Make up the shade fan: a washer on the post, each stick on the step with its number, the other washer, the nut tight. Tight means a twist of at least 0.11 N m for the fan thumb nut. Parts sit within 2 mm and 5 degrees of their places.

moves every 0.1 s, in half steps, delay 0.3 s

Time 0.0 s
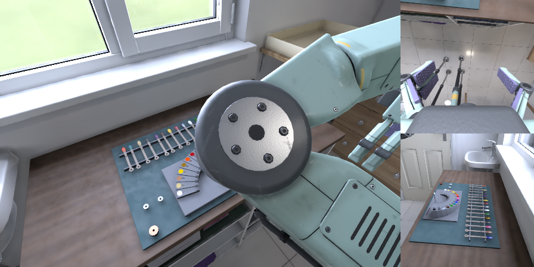C544 R593578316500600500583500556120e510533282

hold
B503502500
B510508500
B521517500
B531526500
B540533500
B545536500
B549539500
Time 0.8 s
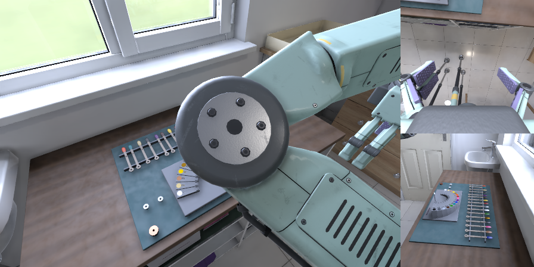C544 R589578317500600500583500556120e506533284

B548539500
B547538500
B542534500
B536529500
B527522500
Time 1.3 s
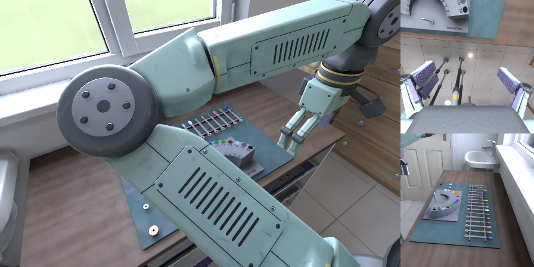C544 R556578327500600500583500556120e477533292

B517514500
hold
hold
hold
hold
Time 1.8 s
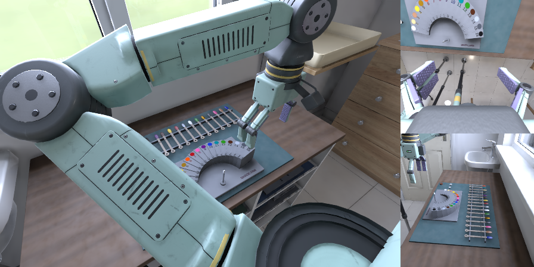C544 R538578332500600500583500556120e456533298

hold
hold
hold
R488504498500502500460
R472512493500502500460
R446522486500504500460
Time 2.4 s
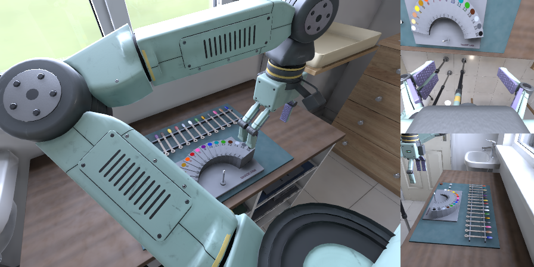C544 R539578332500600500583500556120e456533298

R423532477500506500460
R405538474500508500460e443544406
R401540472500508500460e449530386
R397542472499508502460e459520374
R393544470499510502460e469524372
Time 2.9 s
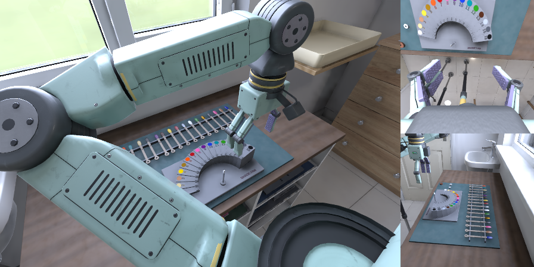C544 R528582329500600500584500554100e449540290

R395544471499510502500e476534379
R397546472500508500500e491520378
R398546473500508500500e497526386
R397546472499508502500
R398546473501508503500
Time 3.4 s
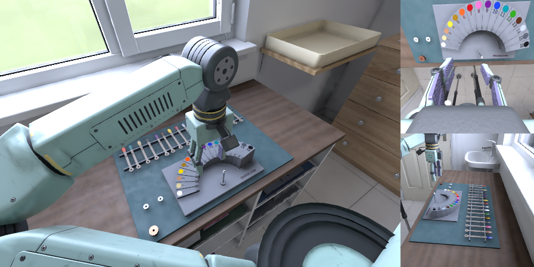C544 R501593322500600500588500547054e438548259

R398548473501508503500
R400550474499508502500
R400554474499508502500
R416554478499508502500
R436548483
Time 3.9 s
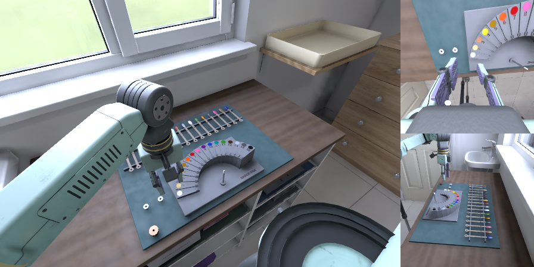C544 R475605315501600500592499540042e439560233

R465538492501502503500
R488524498
R499512502
hold
hold
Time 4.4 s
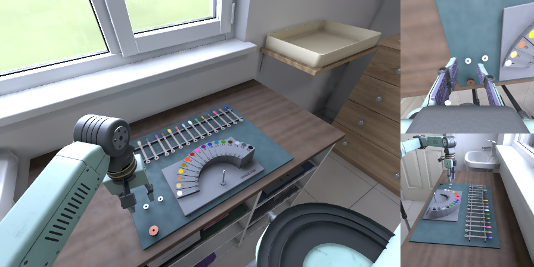C544 R457617309501600500594499535042e442569221

R500500500
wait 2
R502508501500500500482
R504516500
R506526501
R506530501
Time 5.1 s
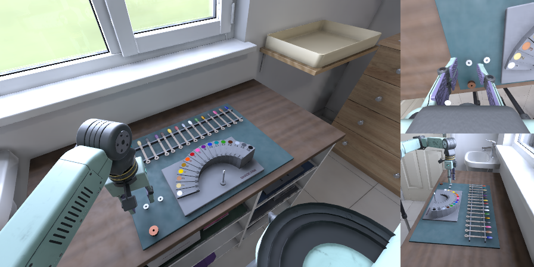C544 R456620310500600500594500535042e442570221

R503528502
R502518501
R500508500
hold
hold
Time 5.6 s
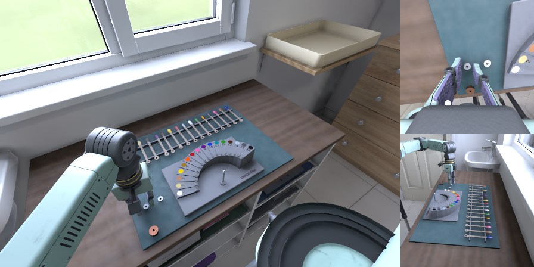C544 R457625310500600500594500535024e442573221

R500500500500500500476
hold
hold
hold
hold
hold
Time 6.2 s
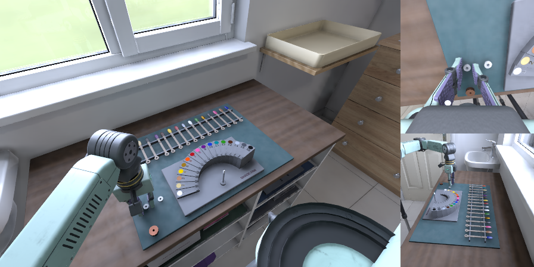C544 R457627310500600500594500535019e442574221

R500492500
R500478500
R508456502500498500500
R521432507500496500500
R547422515500494500500
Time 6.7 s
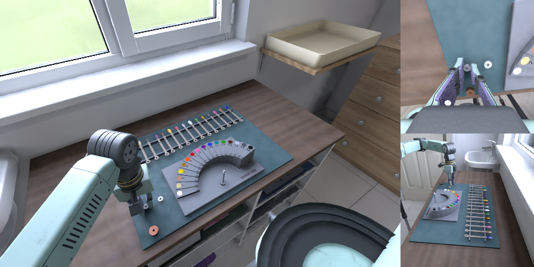C544 R457626310500600500594500535014e442573221

R574428523498492499500e486430549
R593450530498492499500e488418562
R605466534499492497500e489432576
R613476536501492498500e489448588
R615486537501492498500
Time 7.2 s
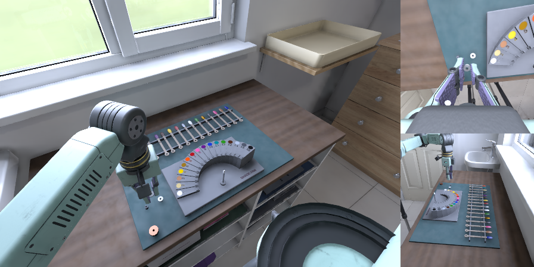C544 R466610313499600500592501539014e440562227

R617494536501492498500
R614500534501492498500
R604502531499492497500e510488618
R589506529499492497500e514496606
R565510523
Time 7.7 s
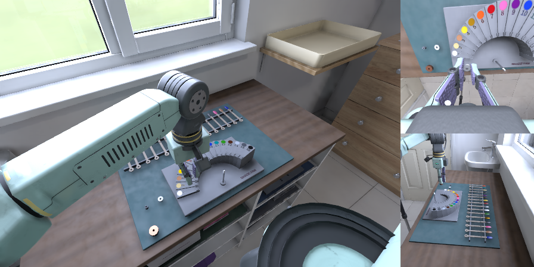C544 R495605322499600500589501546014e438547251

R535514511
R514514503
R503512502
R502508501
hold
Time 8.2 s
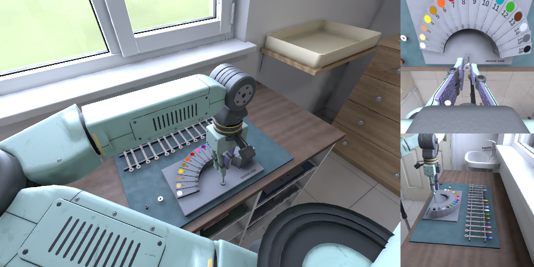C544 R514606328500600499587501550014e442544274

hold
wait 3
R500504500
R500512500
R500518500
R500522500
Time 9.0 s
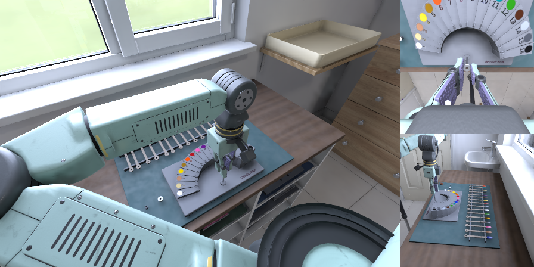C544 R515608328500600500587500550014e442545275

R500534500
R500548500502498501500
R500552500
R500546500
R500532500
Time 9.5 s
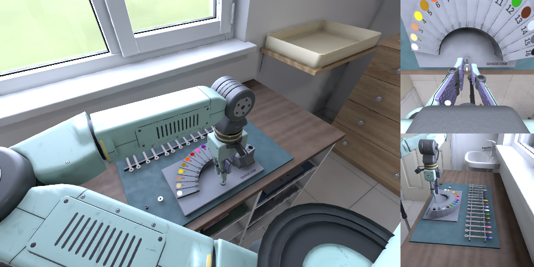C544 R515614328500600499587500550014e441548276

R500520500
hold
hold
hold
R500500500500500500510
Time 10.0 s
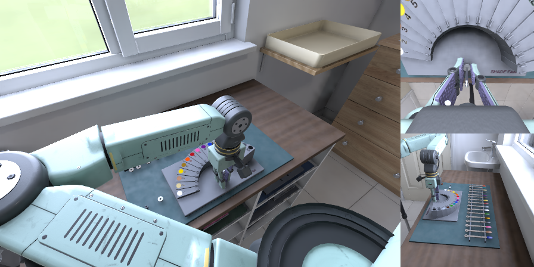C544 R515624328500600500586500551014e441552277

hold
hold
hold
hold
hold
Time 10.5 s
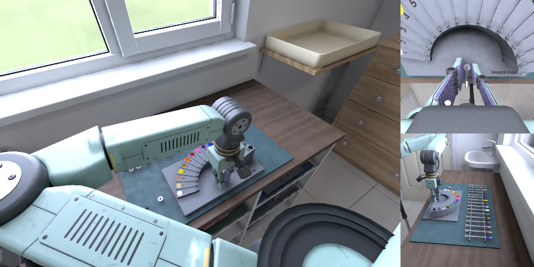C544 R515624328500600500586500551022e441552277

R500494500
R500482500
R499458502
R498432503
R497414510
R493404521
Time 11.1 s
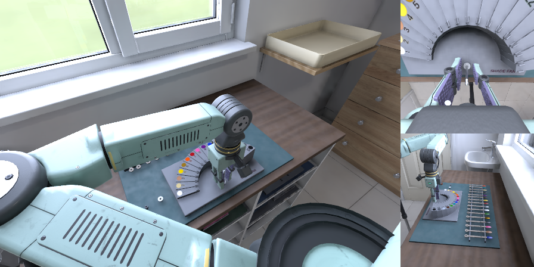C544 R515621328500600500586500551024e441551277

R487416536
R481442554
R475470573
R468490590
R463500599
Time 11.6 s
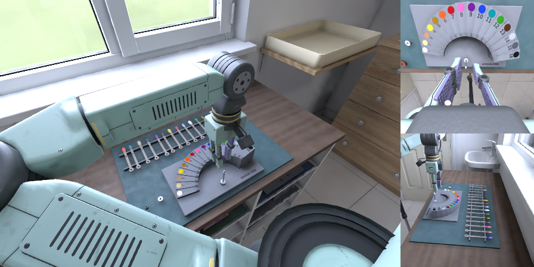C544 R513600333500600501586500551024e442543276

R463506603
R461510606
R463516607
R463524603
R464534601
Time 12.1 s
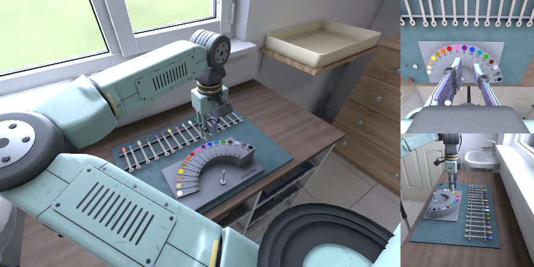C544 R504598357500600499586500551024e446543287

R466550593502500501490
R470568582
R478574559
R488574534
R496558516
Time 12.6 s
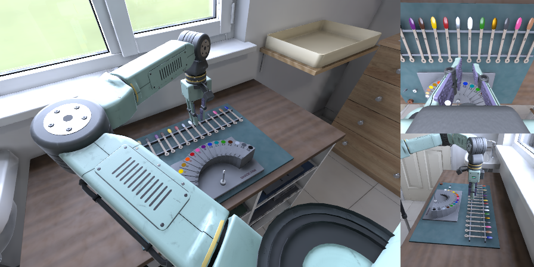C544 R495607382500600499586500551021e452549302

R497540505
R499520502
hold
hold
hold
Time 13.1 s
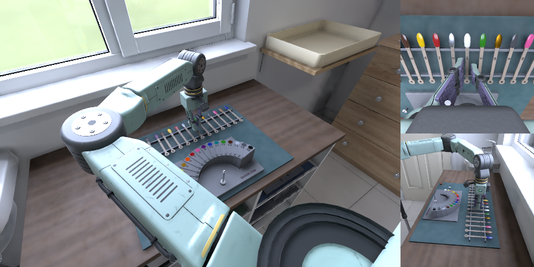C544 R493621389500600500586500551014e454558308

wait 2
R500510500
R500518500
R500520500
R502514501
R502508501
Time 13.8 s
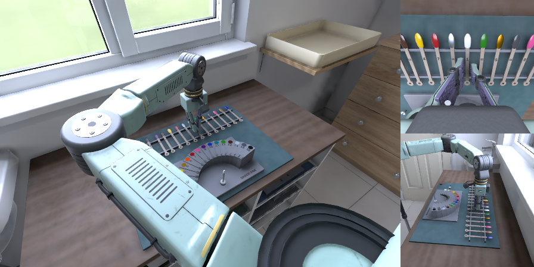C544 R493623389500600500586500551014e454558307

R500504500
hold
R500500500500500500486
R500500500
hold
hold
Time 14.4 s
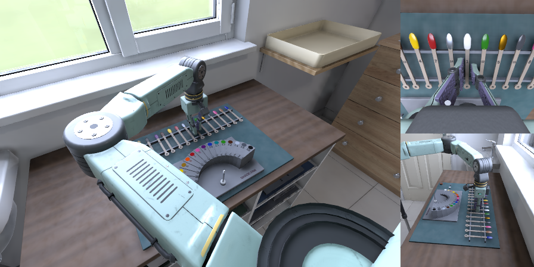C544 R493626389500600500586500551014e454560308

hold
hold
R500494500
R500482500500498500500
R501464494500488500500
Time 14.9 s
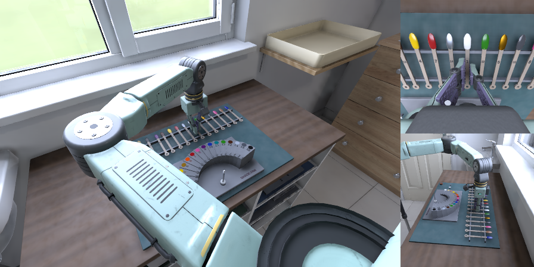C544 R493626389500600500586500551008e454560308

R502446485500476500500
R505440471500466500500
R506442453500460500500
R509452439498460499500
R510462432498460499500
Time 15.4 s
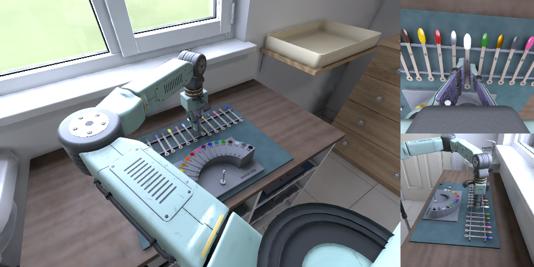C544 R493621388500600500583500555007e454556306

R511474428498460499500
R511480424498460499500
R511486424498460499500
R512488422498460499500
R512492422498460499500
